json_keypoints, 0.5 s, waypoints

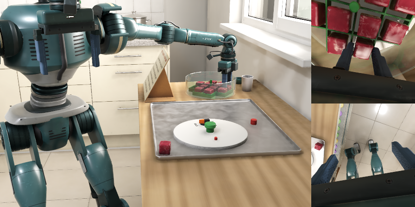R 471 -95 327, 0 0 -100, 0 -100 0, 110. L 66 797 39, 1 0 -100, -37 93 -1, 38. Base. Camera 1234 -374 492, -79 52 -31, 56 83 -2
{"right": {"points": [470.9, -94.6, 447.2, 470.9, -29.6, 327.2, 470.9, -159.6, 327.2]}, "left": {"points": [65.6, 797.8, 159.0, 55.8, 824.1, 38.8, 76.8, 770.5, 39.2]}, "base": [0.0, 0.0, 0.000]}

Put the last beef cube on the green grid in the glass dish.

{"left": {"points": [66.2, 796.5, 185.8, 54.0, 828.8, 65.6, 79.8, 763.2, 66.0]}, "base": [-0.1, -0.2, 0.000]}
